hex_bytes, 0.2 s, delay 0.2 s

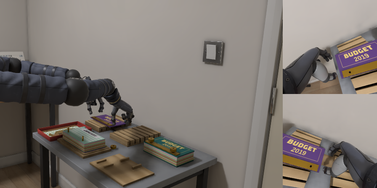R -81 430 1339, -12 98 18, 85 1 52, 49, tips 15 15 124, 24 79 125, 6 79 125, -10 40 66, -21 39 60. L -226 429 1516, 16 98 -15, -67 0 -74, 49, tips 15 -15 124, 24 -79 125, 6 -79 125, -10 -40 66, -21 -39 60. Base. Camera 482, 1 21 98, 100 -4 0

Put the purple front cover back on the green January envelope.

8008008008008008007AF8008008008008008008008008008008008008008008007FB8078048008008007AF800800800800800800800800800800800800800800800800800800
